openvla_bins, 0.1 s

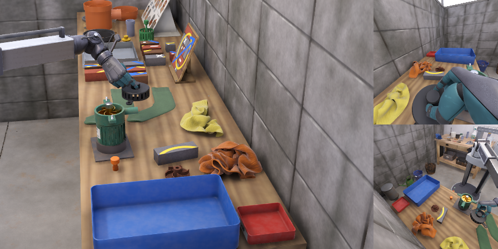R -199 -153 2019, 65 59 48, 22 45 -86, 13, tips 15 22 121, 15 67 123, 7 33 70, -8 29 64, -17 31 56. Base. Camera 990, 1 -89 -46

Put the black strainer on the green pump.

115 116 123 128 121 124 1 128 128 128 128 128 128 128 128 128 128 128 128 128 128 128 128 128 128
